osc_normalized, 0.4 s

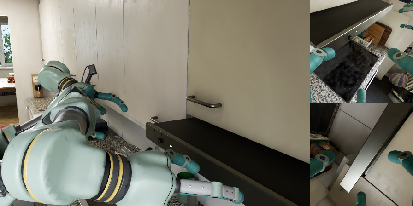R 402 -617 1511, 91 0 -43, 43 0 91, 97, tips 0 -56 146, 49 28 146, -49 28 147. L 393 -202 1534, 45 -78 -42, -53 -62 58, 96, tips 0 56 147, 49 -28 147, -49 -28 147. Camera 154 -924 1747, 46 86 -22, 88 -47 0

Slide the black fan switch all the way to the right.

[-0.002, 0.007, -0.001, 0.000, 0.000, 0.000, -0.36, 0.000, 0.000, 0.000, 0.000, 0.000, 0.000, 0.000, 0.000, 0.000, 0.013, -0.006, -0.008, 0.000, 0.000, 0.000, -0.35, 0.000, 0.000, 0.000, 0.000, 0.000, 0.000, 0.000, 0.000, 0.000]
